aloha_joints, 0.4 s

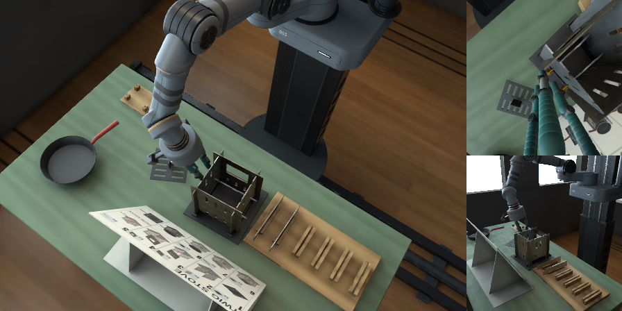R joints 25 -21 65 94 5 42 145, 532 -37 845, -21 18 -96, -8 98 20, 30. Torso joints 865. Base. Camera 970 341 1960, -42 -26 -87, -57 82 3
[0.430, -0.366, 1.132, 1.633, 0.095, 0.726, 2.536, 0.24, 0.865, 0.000, 0.000, 0.000]

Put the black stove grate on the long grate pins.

[0.615, -0.497, 1.039, 1.872, 0.417, 0.336, 2.161, 0.24, 0.865, 0.000, 0.000, 0.000]
